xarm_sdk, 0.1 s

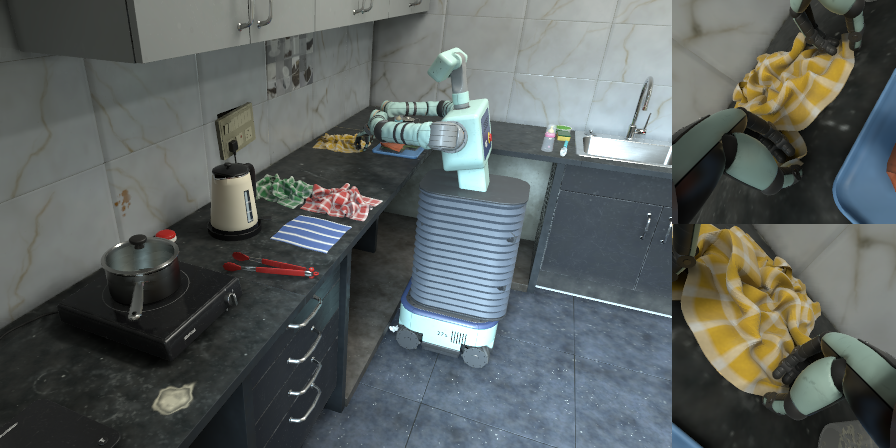R 588 -369 832, 0 0 -100, 100 1 0, 18, tips 13 24 104, 18 53 105, 4 57 104. L 568 -215 831, 0 0 -100, -94 34 0, 12, tips 13 -28 103, 17 -52 104, 3 -54 104. Base. Camera -186 2037 1597, 33 -83 -45, -93 -38 2
right.set_servo_cartesian([588.4, -369.0, 832.1, 179.8, 0.1, 90.7])
right.set_gripper_position(192)
right.move_thumb(12.8, 24.4, 104.2)
right.move_index(17.6, 53.3, 104.7)
right.move_middle(3.9, 57.2, 104.5)
left.set_servo_cartesian([568.1, -214.7, 831.1, -179.8, 0.0, -109.8])
left.set_gripper_position(125)
left.move_thumb(13.1, -28.4, 103.1)
left.move_index(17.2, -52.0, 103.5)
left.move_middle(3.5, -53.7, 103.8)
base.move(0.0, 0.0, 0.0)

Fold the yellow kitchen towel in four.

right.set_servo_cartesian([590.2, -369.2, 829.2, 180.1, 0.1, 90.7])
right.set_gripper_position(212)
right.move_thumb(13.0, 23.5, 104.5)
right.move_index(17.7, 55.9, 105.4)
right.move_middle(3.4, 54.7, 105.4)
left.set_servo_cartesian([569.4, -214.8, 827.3, -180.1, 0.1, -109.8])
left.set_gripper_position(194)
left.move_thumb(13.1, -24.8, 104.0)
left.move_index(17.2, -54.7, 105.5)
left.move_middle(3.5, -55.2, 104.6)
